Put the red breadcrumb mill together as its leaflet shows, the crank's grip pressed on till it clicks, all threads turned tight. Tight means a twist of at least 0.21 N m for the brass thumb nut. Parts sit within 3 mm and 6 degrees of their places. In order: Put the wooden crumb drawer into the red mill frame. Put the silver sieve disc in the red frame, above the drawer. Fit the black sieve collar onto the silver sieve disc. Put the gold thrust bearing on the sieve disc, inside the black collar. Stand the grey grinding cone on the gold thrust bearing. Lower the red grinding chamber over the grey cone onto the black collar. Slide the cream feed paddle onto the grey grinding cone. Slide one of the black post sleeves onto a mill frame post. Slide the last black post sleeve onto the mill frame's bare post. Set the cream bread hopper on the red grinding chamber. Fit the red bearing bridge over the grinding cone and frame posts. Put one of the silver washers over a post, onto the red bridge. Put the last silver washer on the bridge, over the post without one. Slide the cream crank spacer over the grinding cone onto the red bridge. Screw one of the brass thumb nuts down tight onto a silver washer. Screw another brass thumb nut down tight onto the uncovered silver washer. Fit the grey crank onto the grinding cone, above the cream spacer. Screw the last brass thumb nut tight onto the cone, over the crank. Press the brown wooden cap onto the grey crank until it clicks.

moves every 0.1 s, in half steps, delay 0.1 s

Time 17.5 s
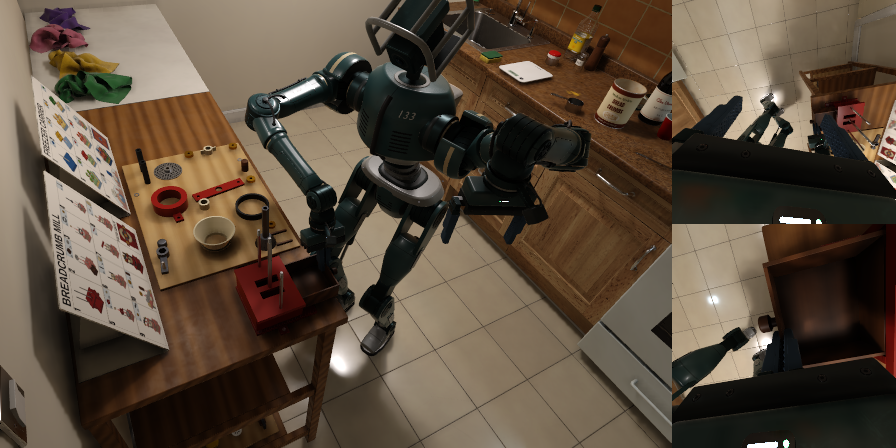C545 R515741444512596476412499452003e465668514 L576644387499600499400499493110e626623434

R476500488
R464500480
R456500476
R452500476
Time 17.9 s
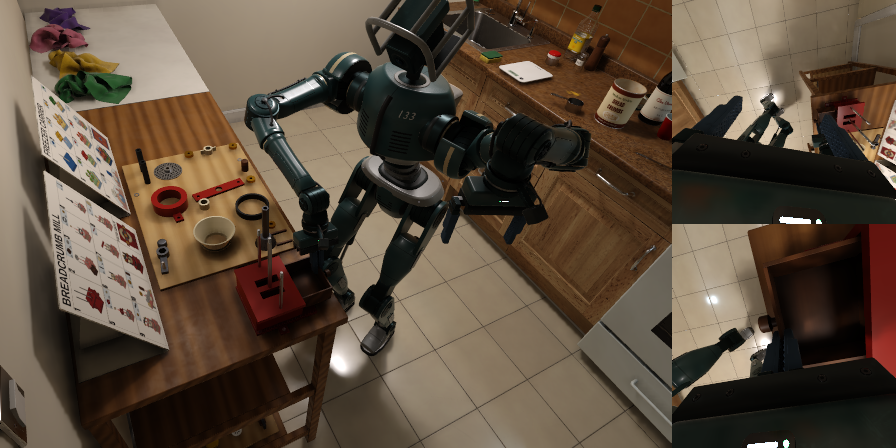C545 R509741440512596476412499452003e464668515 L576644387499600499400499493110e626623434

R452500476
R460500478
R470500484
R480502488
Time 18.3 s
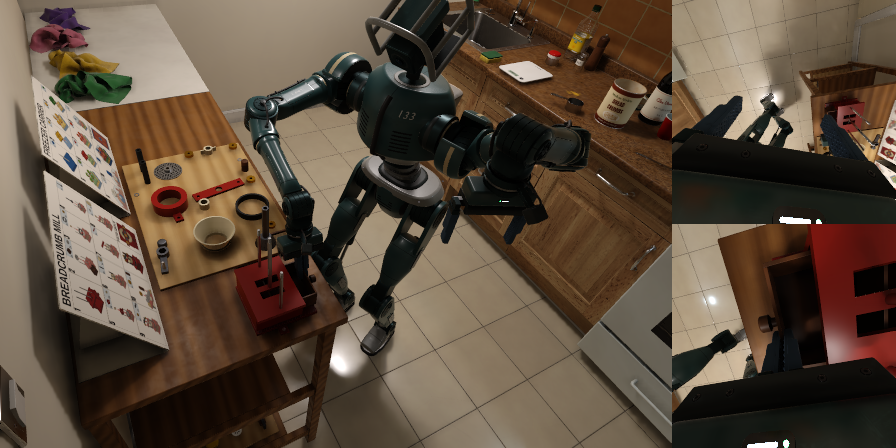C545 R500741436512596476412499452003e464670515 L576644387499600499400499493110e626623434

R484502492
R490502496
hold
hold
